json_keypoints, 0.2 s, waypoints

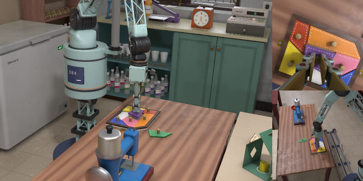R 439 556 62, 0 0 -100, 97 23 0, 14. Camera 2113 1201 851, -87 -34 -36, -38 93 4
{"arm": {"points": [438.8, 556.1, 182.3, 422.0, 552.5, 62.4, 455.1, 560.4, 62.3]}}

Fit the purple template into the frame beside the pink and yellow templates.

{"arm": {"points": [437.9, 555.3, 178.0, 428.4, 552.8, 58.0, 448.2, 557.6, 58.0]}}
